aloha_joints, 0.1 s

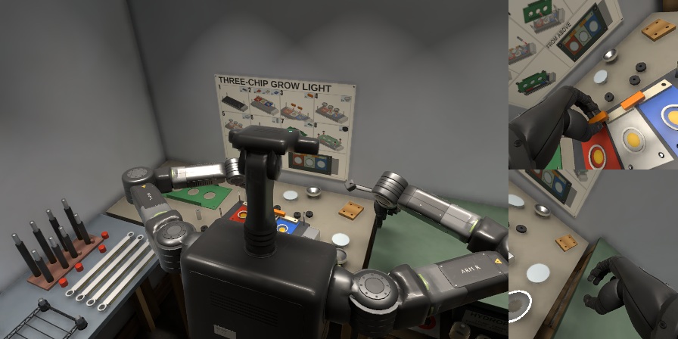R joints 102 58 -84 126 -118 83 -110, 480 -208 153, 0 0 -100, 100 -3 0, 26, tips 14 26 124, 23 67 125, 6 67 125, -10 41 66, -22 39 60. L joints 97 58 -93 114 58 -62 55, 533 225 80, 0 0 -100, -99 15 0, 9, tips 15 -33 124, 24 -57 125, 5 -57 125, -10 -42 56, -22 -42 51. Torso joints 190. Base. Camera -407 -222 896, 76 37 -54, 39 -92 -7
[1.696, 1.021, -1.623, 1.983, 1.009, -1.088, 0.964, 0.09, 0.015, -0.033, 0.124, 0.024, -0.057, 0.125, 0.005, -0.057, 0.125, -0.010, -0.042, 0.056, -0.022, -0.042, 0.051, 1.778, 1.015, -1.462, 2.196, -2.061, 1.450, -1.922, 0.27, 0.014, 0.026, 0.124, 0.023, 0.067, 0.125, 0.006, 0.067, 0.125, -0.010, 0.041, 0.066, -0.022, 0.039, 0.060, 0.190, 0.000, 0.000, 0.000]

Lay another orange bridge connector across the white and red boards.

[1.687, 1.024, -1.625, 1.973, 1.019, -1.060, 0.923, 0.00, 0.018, -0.060, 0.113, 0.021, -0.044, 0.120, 0.005, -0.044, 0.119, -0.011, -0.042, 0.056, -0.022, -0.042, 0.051, 1.778, 1.015, -1.462, 2.196, -2.061, 1.450, -1.922, 0.27, 0.014, 0.026, 0.124, 0.023, 0.068, 0.125, 0.007, 0.067, 0.125, -0.010, 0.041, 0.066, -0.021, 0.039, 0.060, 0.190, 0.000, 0.000, 0.000]
